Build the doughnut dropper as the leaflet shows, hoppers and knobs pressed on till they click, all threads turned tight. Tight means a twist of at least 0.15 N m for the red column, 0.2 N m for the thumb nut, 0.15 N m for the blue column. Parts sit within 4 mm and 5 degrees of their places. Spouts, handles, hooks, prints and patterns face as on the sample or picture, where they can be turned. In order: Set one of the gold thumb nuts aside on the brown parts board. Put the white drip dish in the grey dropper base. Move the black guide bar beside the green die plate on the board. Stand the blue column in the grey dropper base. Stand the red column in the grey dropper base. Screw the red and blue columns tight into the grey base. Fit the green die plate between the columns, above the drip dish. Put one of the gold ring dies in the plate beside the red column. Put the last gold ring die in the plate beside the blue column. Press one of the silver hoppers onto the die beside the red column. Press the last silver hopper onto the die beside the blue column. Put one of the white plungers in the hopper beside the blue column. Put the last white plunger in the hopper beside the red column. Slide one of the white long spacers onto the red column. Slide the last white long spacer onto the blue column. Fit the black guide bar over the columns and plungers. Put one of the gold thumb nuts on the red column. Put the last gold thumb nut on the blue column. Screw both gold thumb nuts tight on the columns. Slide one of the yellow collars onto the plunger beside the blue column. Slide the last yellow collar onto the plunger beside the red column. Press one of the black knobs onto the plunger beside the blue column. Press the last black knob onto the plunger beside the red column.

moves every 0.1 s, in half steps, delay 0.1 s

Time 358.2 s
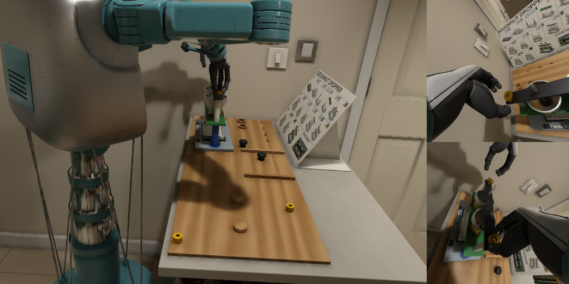C524 R508572525500600500547500588022t515527624i521564625m504563626e531510440 L503563586501600501414501450046t515484624i521423625m504422625e418547583

L510526501
L502518500
hold
hold
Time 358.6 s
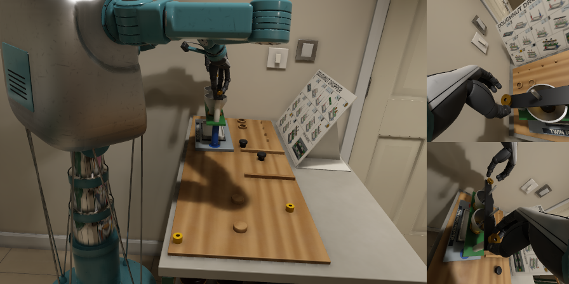C524 R508572525500600500547500588022t515527624i521564625m504563626e531510440 L505566586500600501415500447046t515484624i521423625m504422625e418548582

hold
hold
L498512500498498500500t500499500
L498524500t500493499i500505499m500502500
L498530500t500498500i500502500
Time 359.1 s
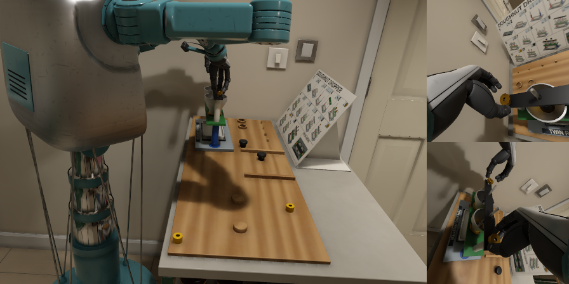C524 R508572525500600500547500588022t515527624i521564625m504563626e531510440 L505568586500600500415500447046t515483624i521423625m504422625e418549582

L498528500t500496500i500503500m500501500
L500518500t501487498i500508499m500504499
Lt500499500i500501500m500501500
Lt499503500i500499500m500502500
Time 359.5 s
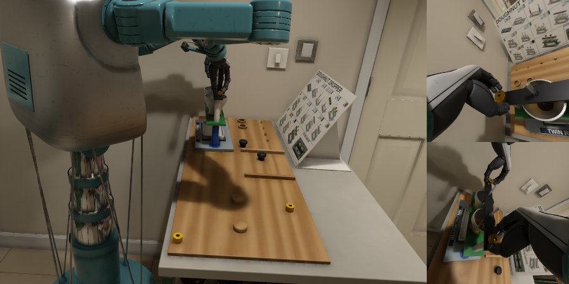C524 R508572525500600500547500588022t515527624i521564625m504563626e531510440 L505573586500600500415500447032t516474623i521430625m504425625e417551581

L500500500t499508501m500500501
Lt500500501i500502501m500502501
Rt500513497i499493498 Lt500496500i500504500m500504500
Lt500495500i500505500m500505500
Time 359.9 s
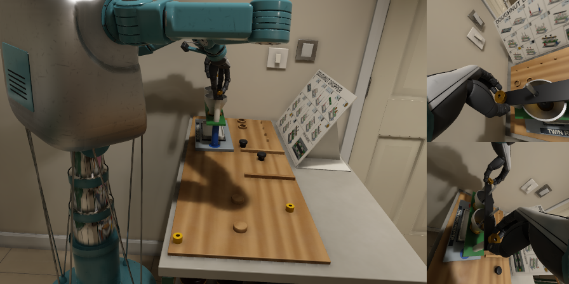C524 R508572525500600500547500588022t515527624i521564625m504563626e531510440 L505573586500600500415500447035t515478624i521429626m504427625e417552581

Rt500512497i499494498 Lt500495500i500506500m500505500
Rm501495498 Li500505500m500505500
Lt500497500i500505500m500505500
Lt500496500i500501500m500505500
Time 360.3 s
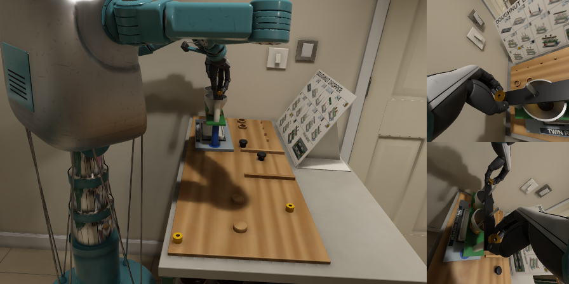C524 R508572525500600500547500588022t515527624i521564625m504563626e531510440 L505573586500600500415500447026t515474624i521434626m504433625e417552581

Lt500501500m500505500
Lt500498499i500503499m500501499
Lt500492498i500508498m500502499
Lt501488497i500509497m500503498
Li499508498
R502500500500508500500 L500500498500506500500i499508498
R502502500500548500500 L498500500500530500500
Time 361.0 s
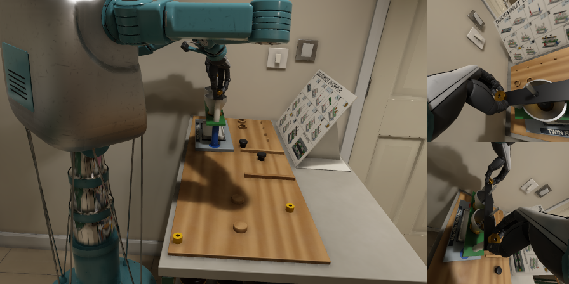C524 R508572525500600500547500588022t515527624i521564625m504563626e531510440 L505573586500600500415500447022t516472624i522436625m504435625e417552581

R502504500500590502500 L498500500500554500500t500489498m501504499
R504504501500612500500e503500624 L498500500500568500500t500489497i500510497
R504504501500618500500t501514497i500492498m500494498e492494632 L498500500498570500500t500487497i500511497m501505498
R502504500498618500500t502516496e481470627 L498500500498570500500t501486496m500506498
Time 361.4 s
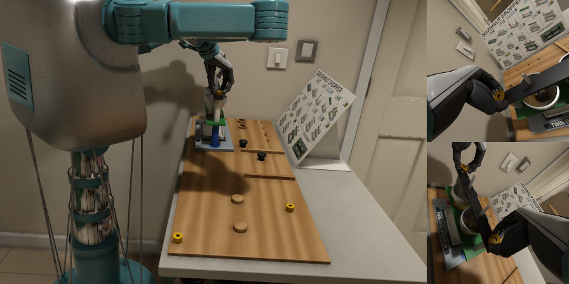C524 R509572525499600500591501541022t514526624i521564625m504563625e532510463 L505573586500600500401500484022t515472624i521435625m504435625e413550586

R502504498498618500500t503517496i500492498 L498502500500570500500i499511497
R503504496498620498500m501493498e456426599 L498502500500572500500
R503504496498612500500e453412580 L500500500500566500500
R502502498500572498500 L498500500500542500500
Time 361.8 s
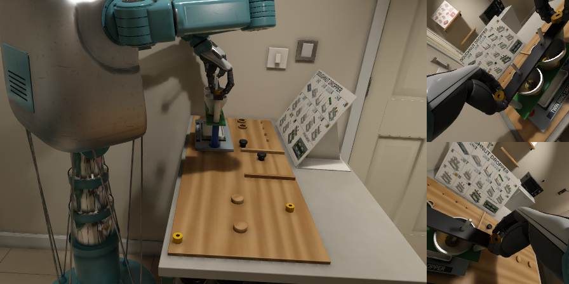C524 R509572525499600500594501467022t513527624i521563625m504563626e527502479 L505573586500600500405500530021t515471624i521436625m504435625e415546587

R502502500500526500500 L500502500500516500500
hold
hold
R500504500t503512497i499494498m500495498 Lt501489497i499508497m500504498
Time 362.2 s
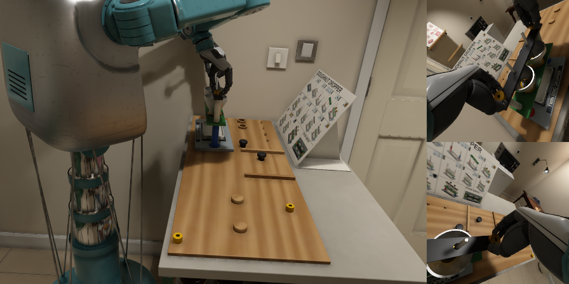C524 R509572525500600500579500439022t513527624i521563625m505563626e523496485 L505573586500600499412501547021t515471624i521436626m504435625e417543586

R500504498500498500500t501504499i500498499m500498499 L502500500500496500500t500496499i500503499m500501499
R500502498500492500500t500499500i500501500m500501500 L502500500500490500500t500501500i500499500m500499500
R500502500500478502500t500499500i500501500m500502500 L502500500500482500500t500501500i500499500
R500504500500442502500t500498500i500502500m500502500e505486478 L502502500500468500500t500501500i500498500m500498500
